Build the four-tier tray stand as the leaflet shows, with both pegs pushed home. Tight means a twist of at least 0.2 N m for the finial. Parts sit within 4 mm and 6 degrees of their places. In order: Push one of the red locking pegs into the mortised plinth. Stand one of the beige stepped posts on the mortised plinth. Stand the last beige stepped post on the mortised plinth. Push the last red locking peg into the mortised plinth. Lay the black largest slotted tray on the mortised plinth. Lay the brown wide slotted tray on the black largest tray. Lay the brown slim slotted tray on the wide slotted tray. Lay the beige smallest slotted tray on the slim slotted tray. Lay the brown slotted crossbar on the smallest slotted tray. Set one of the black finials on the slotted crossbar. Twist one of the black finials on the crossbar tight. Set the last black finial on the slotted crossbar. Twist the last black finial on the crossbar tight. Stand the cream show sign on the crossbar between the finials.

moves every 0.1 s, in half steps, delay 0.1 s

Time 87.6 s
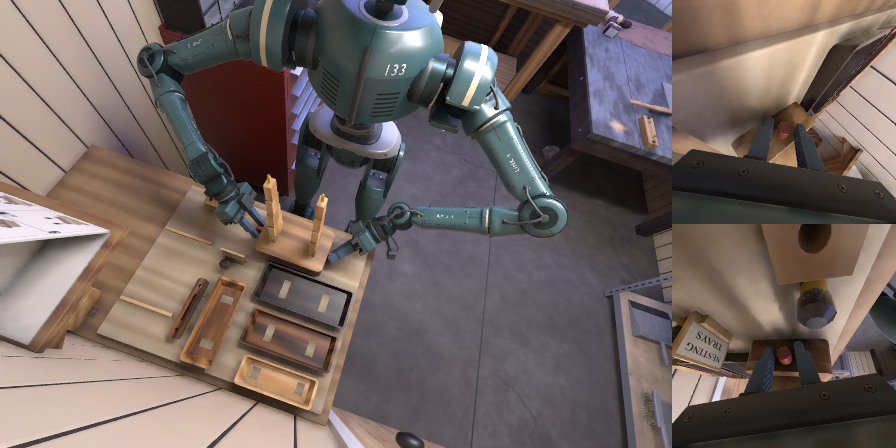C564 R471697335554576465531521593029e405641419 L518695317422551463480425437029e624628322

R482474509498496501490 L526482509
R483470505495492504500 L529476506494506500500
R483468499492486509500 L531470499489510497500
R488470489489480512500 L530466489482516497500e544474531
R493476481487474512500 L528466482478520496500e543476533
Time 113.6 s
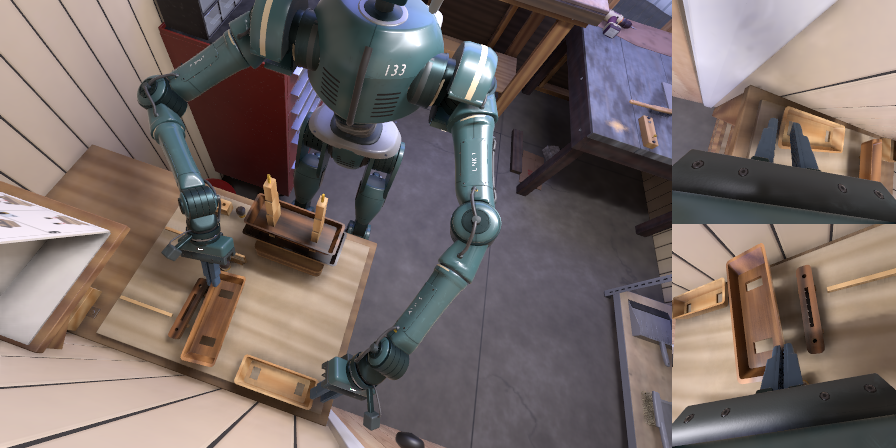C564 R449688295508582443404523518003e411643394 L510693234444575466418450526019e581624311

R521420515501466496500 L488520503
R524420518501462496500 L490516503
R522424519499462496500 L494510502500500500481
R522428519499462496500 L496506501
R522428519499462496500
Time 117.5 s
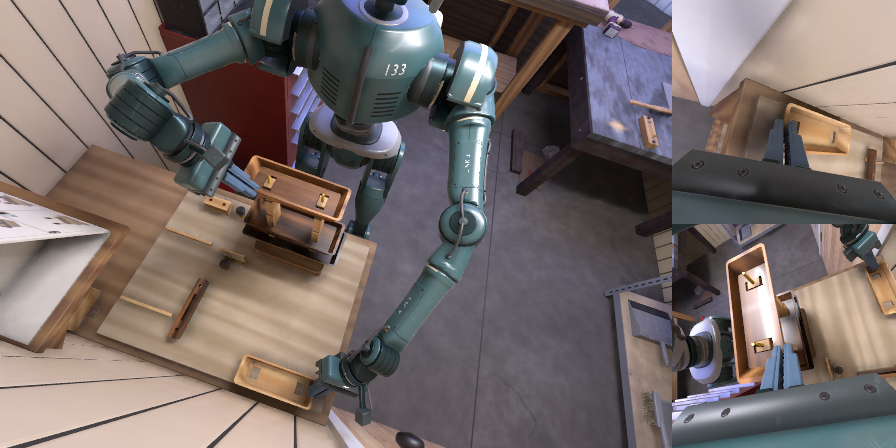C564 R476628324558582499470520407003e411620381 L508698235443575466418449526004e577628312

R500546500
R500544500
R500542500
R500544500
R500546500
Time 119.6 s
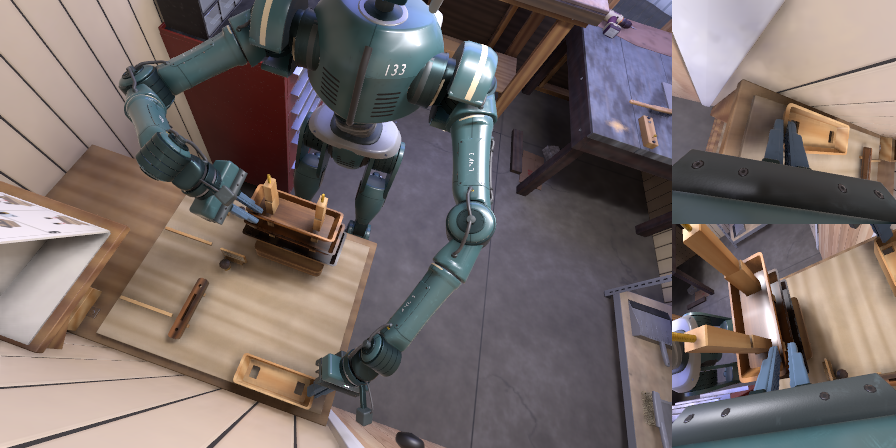C564 R475649323558581497467520408013e410630386 L508693236443575466418450526004e579624311

R475484464497528503500 L501434539504498507500
R470494461497532503500 L502426551505498509500
R467506458497536503500 L502422564505500509500e551410504
R465520458497538503500 L502422570505500509500e541404511
R466532460497540503531 L503424574507498510500
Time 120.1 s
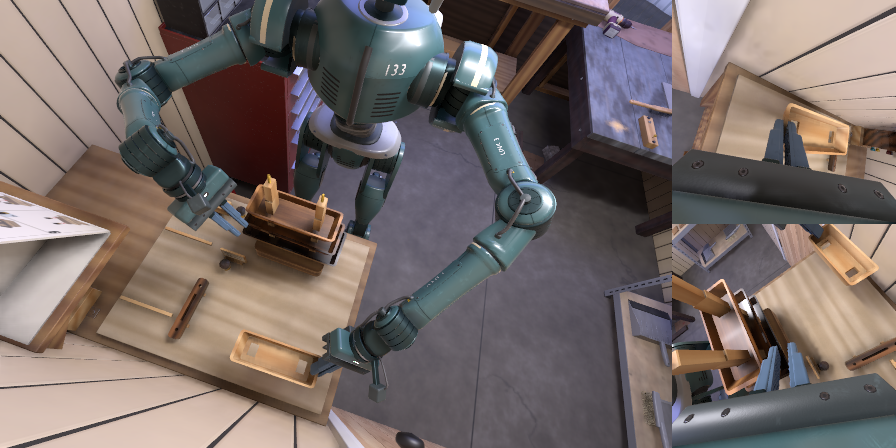C564 R466648311551583477439516423013e408628388 L508672251438571468422443524004e595599311

R467540464495538504500 L501426577507498510500
R467546466495538504500 L501428577504500507500
R466552468497538503500 L501426575504502505500
R464554471497538505500 L502422572504500505500
R465552473497538505500 L502420570
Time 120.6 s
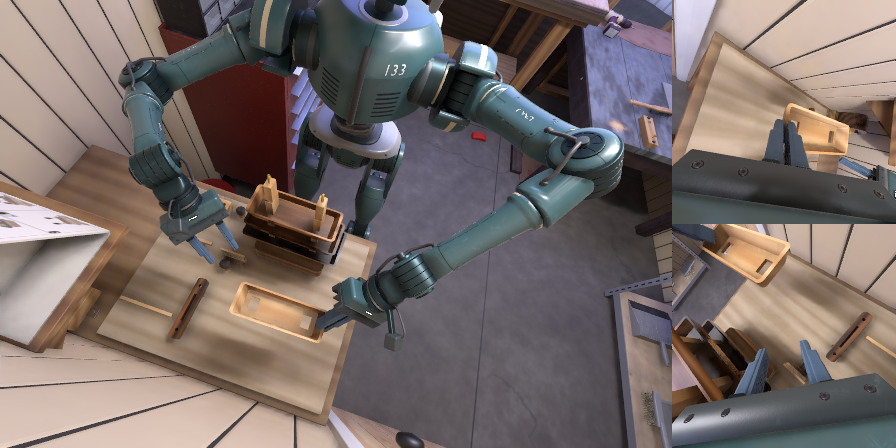C564 R458660303539583460417513446044e408631391 L509654270434569470425437521004e601580317

R467550474497538505500 L501418568
R466546475497538505500 L502418564500502500500
R466546475497538505500 L501416560
R466544475497538505500 L503416560499502498500
R466544476497538505500 L501418560498502494500e523454558
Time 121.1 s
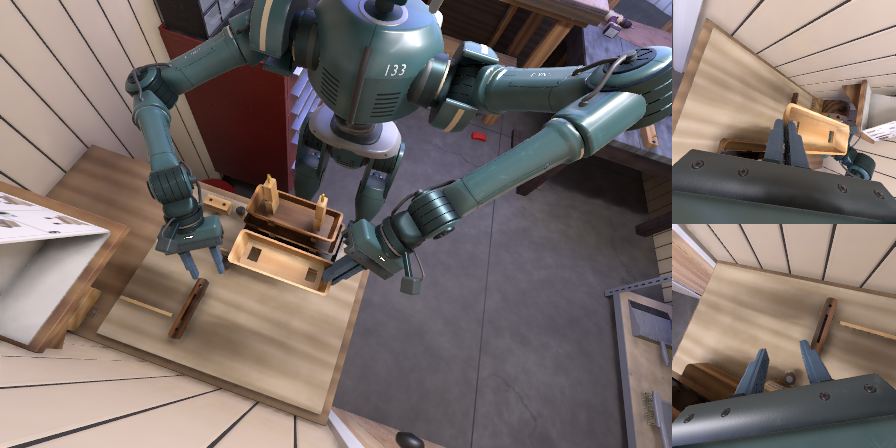C564 R449673296518583448403508478044e409636392 L510631287433568470426436521004e604559332

R467544478497538505500 L502422566496502493500e530466552
R465546479497538505500 L504430572496502493500e538478545
R467544478497536505500 L508446577495504491500e536488538
R469542480497534505500 L508462579495504489500e532494530
R475538484499528504500 L509478574495502489500e525500520
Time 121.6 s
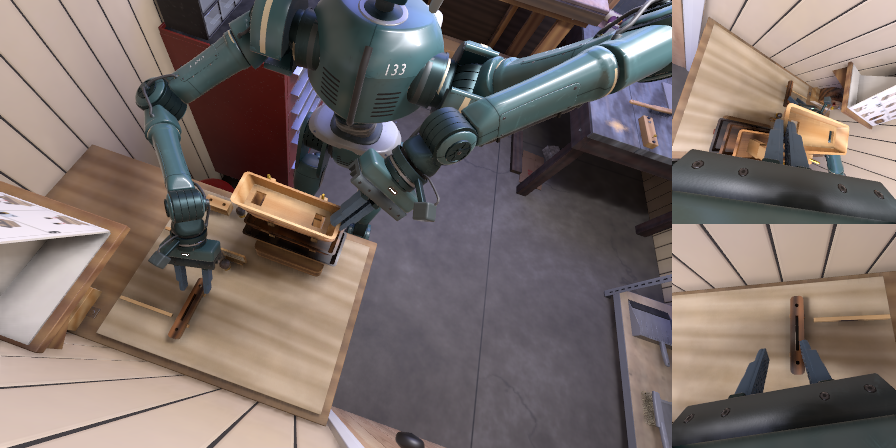C564 R440685289496583444401504512044e412641390 L512614307438572469422443525004e612550346

R478532488499524504500 L509492566495502489500e518502511
R485522490499518502500 L508500548496502493500e509502504
R491516492499512502500 L504504530499502496500e504502499
R497508497 L502504514e503506495
L499502504e504510491
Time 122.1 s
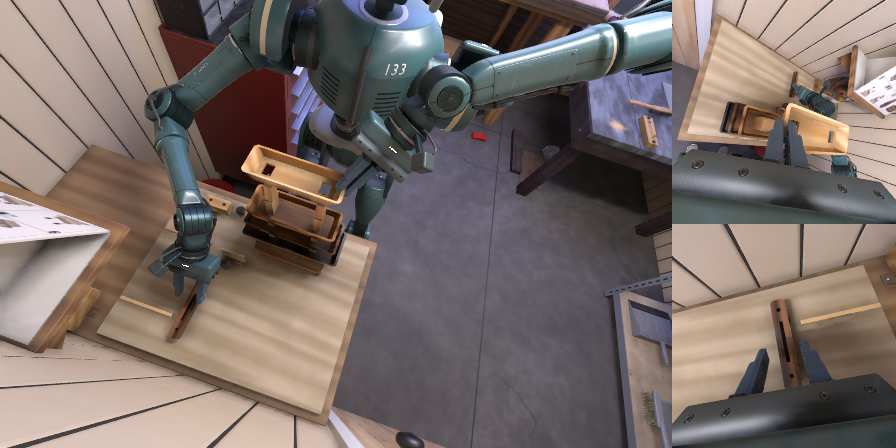C564 R436692286484582445404501529044e416645386 L514612320443575467418450528004e616549350

Le502510487
hold
Le505510488
hold
Le502508491
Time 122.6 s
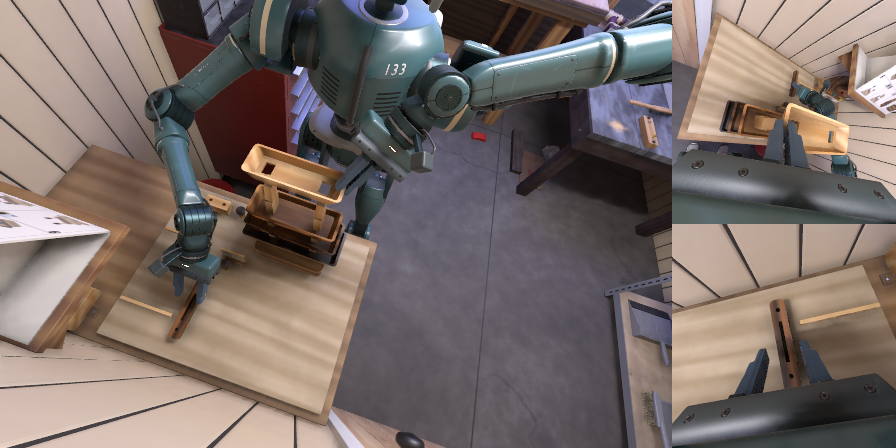C564 R436692287484582445404501529044e416645386 L514612320443575467418450528004e617552347

hold
hold
R499508498 L500506500
R499514496 L500516500501500502500e502514487
R498522494 L500526500e503524476
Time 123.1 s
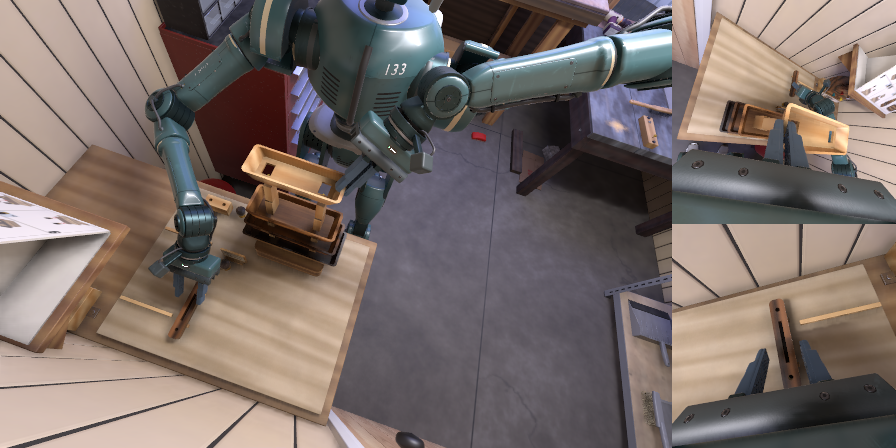C564 R435693286484582445404501529044e417645386 L514614320442575467418450528004e618554345

R498528492 L499532498501500504500e504526470
R497530490 L498536499e500524471
R497528490 L498538501e496516478
R498522494 L500540500e491510484
R499516496500500500460 L501544502e487506485
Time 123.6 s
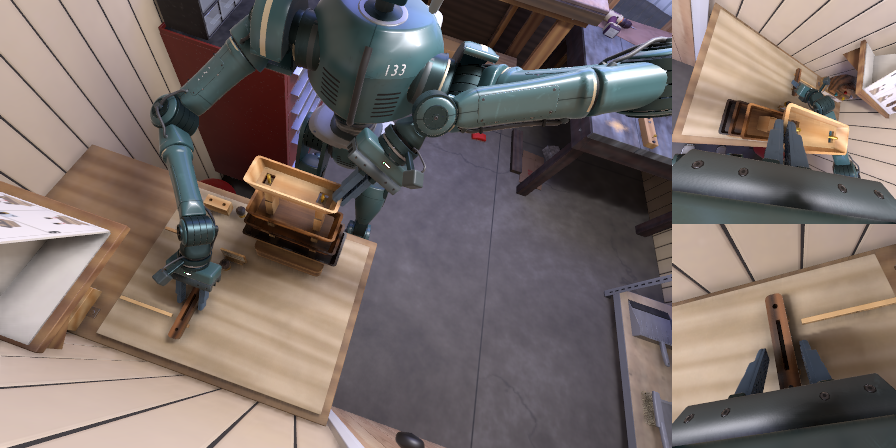C564 R435700284484582445404501529044e419648385 L513622320441574467419448528004e618559339

R499508498500500500460 L501546502e487508483
R498504501500500500460 L500546500e486510481
L500542500e488512481
L500534500
R500500500 L500522500
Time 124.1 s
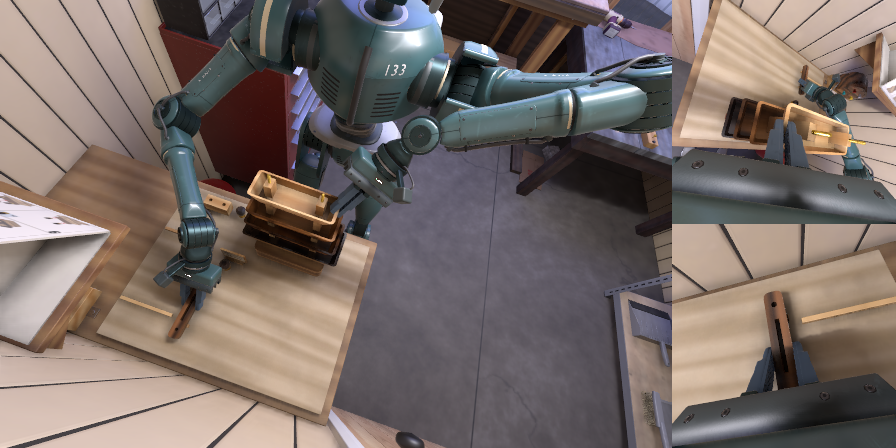C564 R435702284484582445404501529025e419648385 L513634320441574467419448528004e614561334

L500514500
hold
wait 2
L500502500500500500510
R500498500 L502500499500500500508
R500492500 L504494499
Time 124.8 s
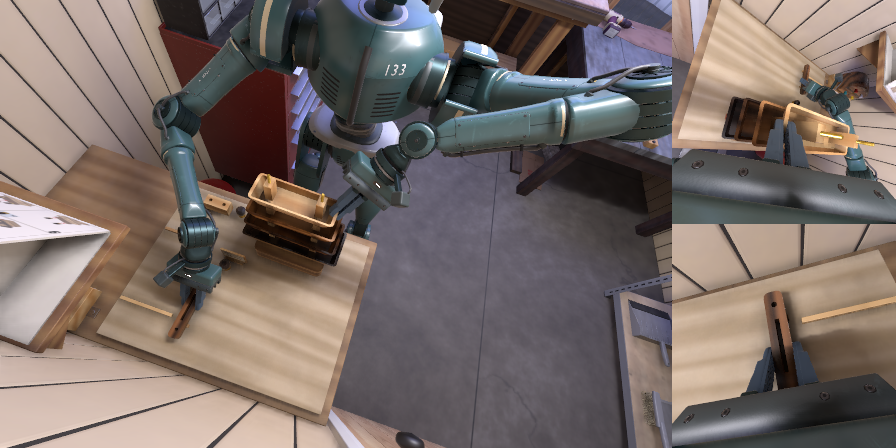C564 R435702284484582445404501529025e419648385 L513636320440573467420447528004e613563332

R500480500 L508486498e516504504
R505462503500494500500 L518478491501498498500e529510506
R514446506500488500500 L530478481505496494500e537512514
R525432514500480500500 L543480469507494490500e545524512
R531422520502474499500 L555482459512492484500e548530509
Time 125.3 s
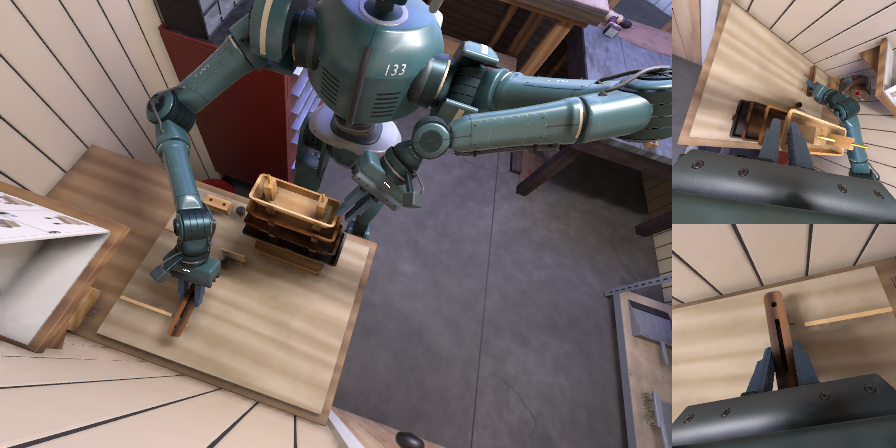C564 R437692285487582444403501523025e417645385 L518632317444576468417450525012e619565334

R540418524501468498500 L567488451517488480500e540524509
R545418526501464498500 L574494445519486478500e530518510
R546422530500462500500 L571496444519488478500e521514507
R547428532500460500500 L565496450517488479500
R549432534501460498500 L551496460511490482500
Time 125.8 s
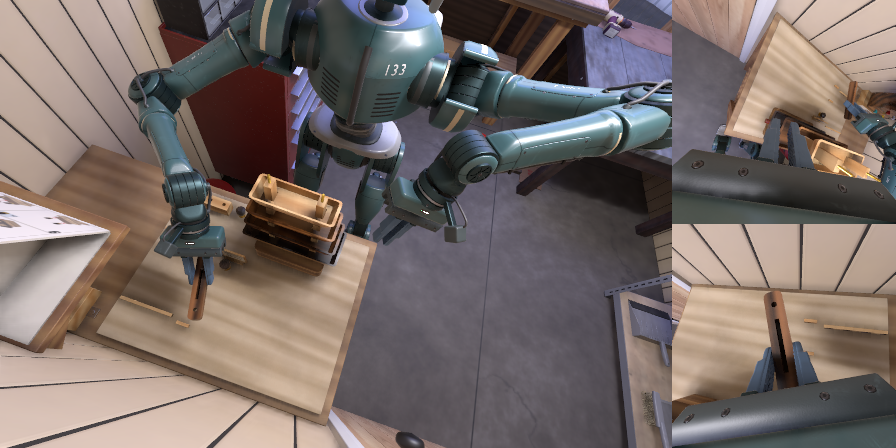C564 R449668294508582443401501487025e410635390 L538629302464590477407465507012e630572336

R549430534501462498500 L536496473509486489500
R549424534500462500500e489464499 L518498484517460501500e501508496
R549418534500462500500 L505500494522432512500e501506496
R549412532499462498500 L500500500526420517500
R548408530499464498500 L500500500526418517500
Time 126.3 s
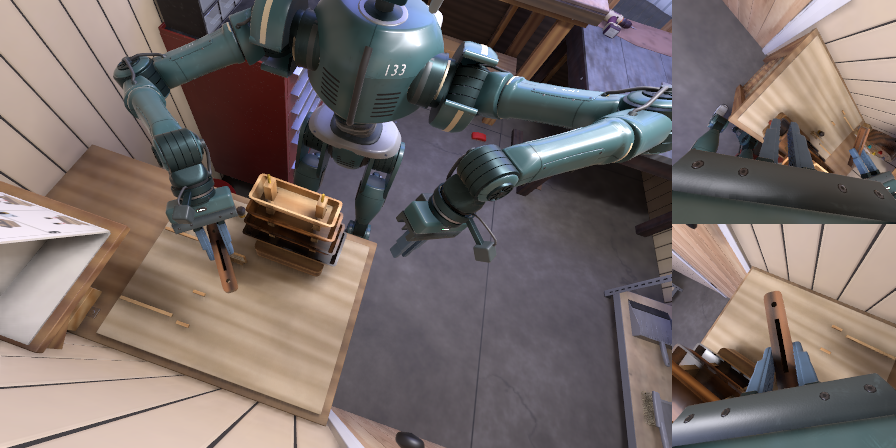C564 R461649302526582449410502457025e407628390 L543629298470593479412465468012e630573336

R548406530500464500500 L500500500526416517500e501504498
R548408528500464500500 L500500500526416517500
R550414529500464500500 L500500500526416519500
R552422535500464500500 L498500501524422518500
R553438541500462500500 L500500500515450510500
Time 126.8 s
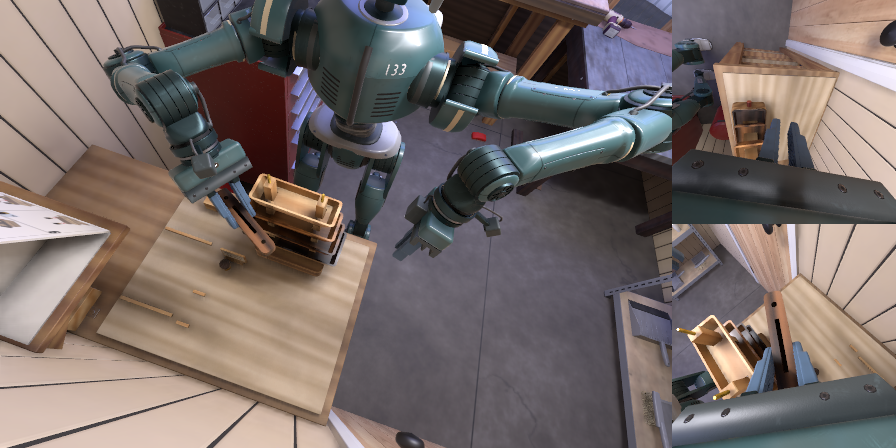C564 R474625310542582460430501429025e409619383 L543629298470593479469470410012e630572336

R554456543500462500500 L500500500
R553476545500462500500
R551492546500464500500
R545504541499470498500
R537508535499476498500
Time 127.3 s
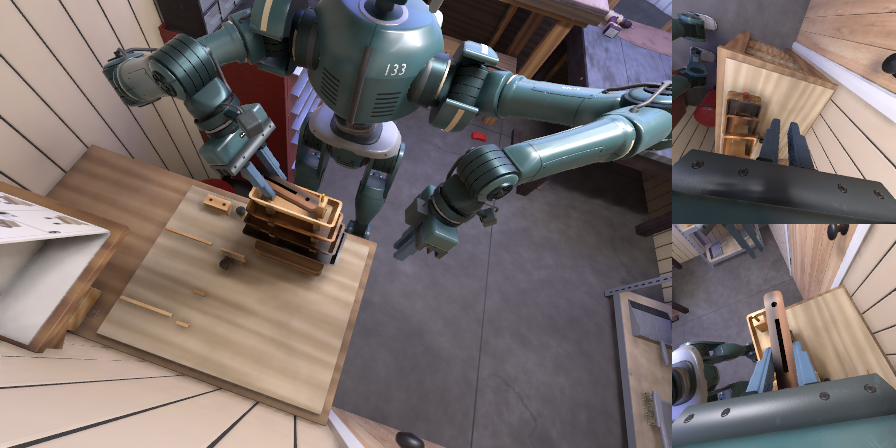C564 R488617322553582476458501409025e413615376 L543629298470593479483474405012e630572336

R526508526500482500500
R516508518500488500500
R509506508
R502502501
R500500500
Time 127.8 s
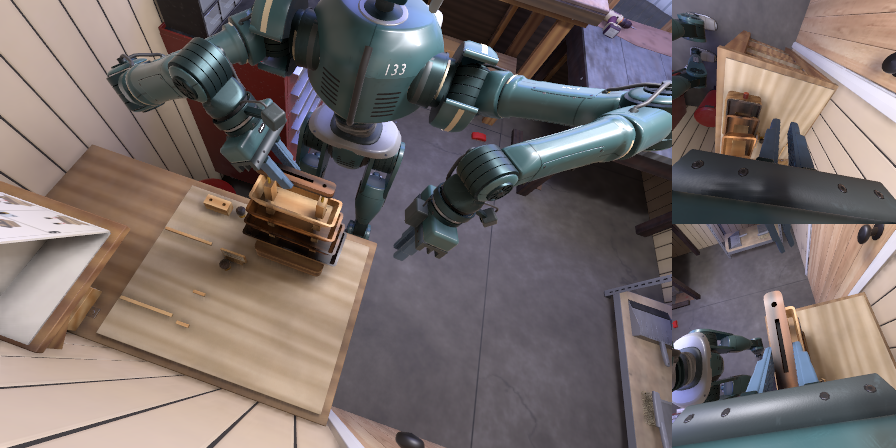C564 R493619328556581483469501405025e414617375 L543629298470593479483474405012e630572336

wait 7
R500504500
R500506500
R500508500
R499508498
R499510498
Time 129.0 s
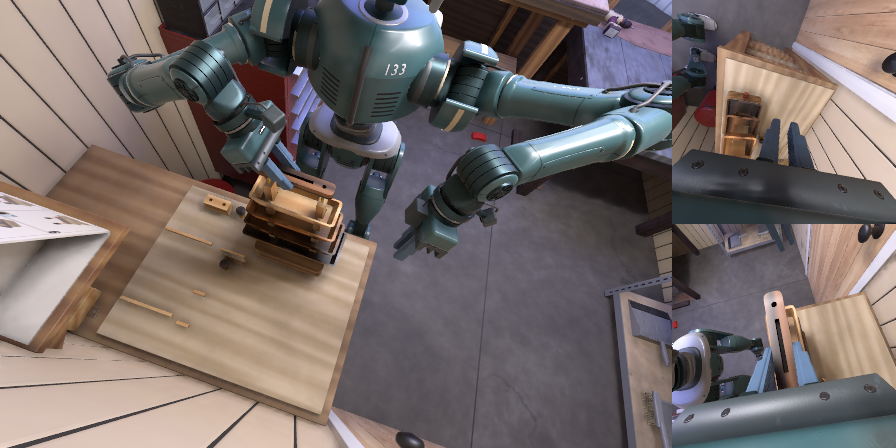C564 R493620328556581482469501405025e414617375 L543629298470593479483474405012e630572336

R500510500501500502500
R500510500
R500510500
R500510500
R501510502
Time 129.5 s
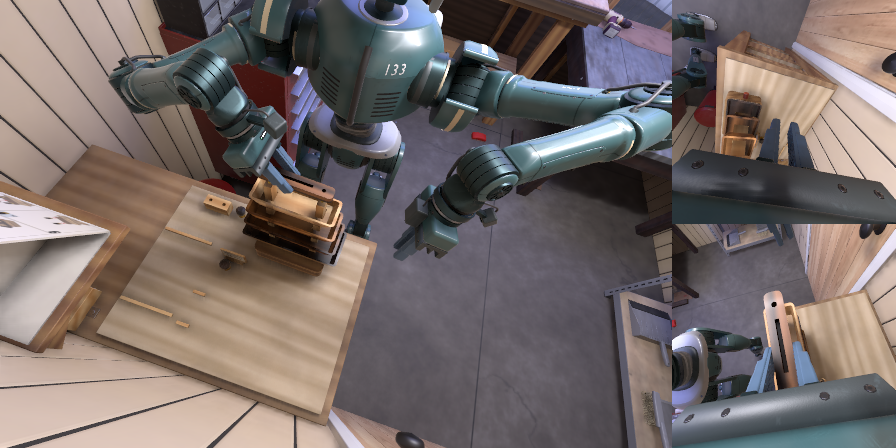C564 R493622327555582483469501405025e414619375 L543629298470593479483474405012e630572336

R501510502
R500510500
R499510498
R500510500
R500512500
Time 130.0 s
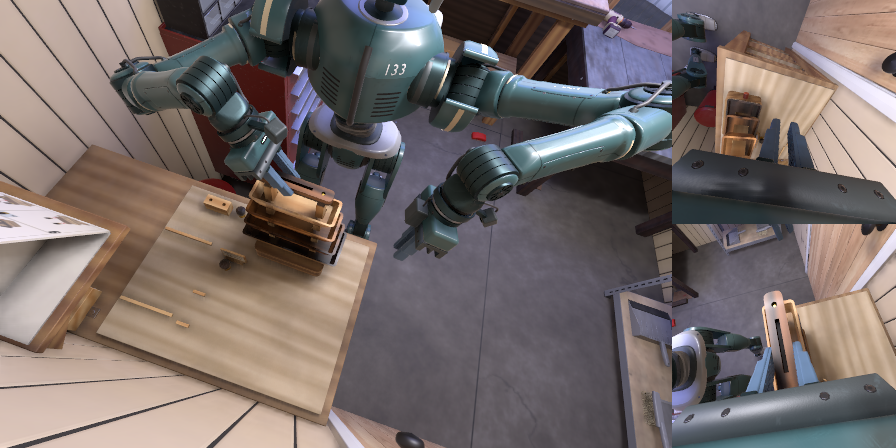C564 R493625327555582483469501405025e414620376 L543629298470593479483474405012e630572336

R500510500
R500510500
R500510500
R500510500
R500508500
